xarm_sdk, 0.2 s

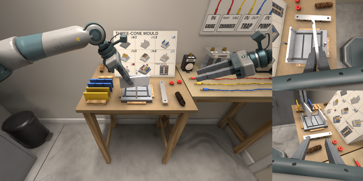R 584 -286 174, 34 74 -57, 91 -42 -1, 50. L 614 29 116, 8 -46 -88, -99 -16 0, 8. Base. Head 0 40. Camera 140 -1 458, 76 0 -65, 0 -100 0
right.set_servo_cartesian([583.6, -285.9, 173.9, -179.3, -54.9, 64.4])
right.set_gripper_position(334)
left.set_servo_cartesian([614.2, 29.5, 116.5, 179.9, -28.1, -80.6])
left.set_gripper_position(55)
base.move(0.0, 0.0, 0.0)
head.move(0.1, 40.1)

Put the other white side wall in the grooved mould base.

right.set_servo_cartesian([583.4, -285.8, 174.0, -179.3, -54.9, 64.4])
left.set_servo_cartesian([603.2, 22.2, 88.7, 179.8, -28.3, -89.5])
left.set_gripper_position(0)
base.move(0.1, 0.2, 0.0)
head.move(0.0, 40.1)
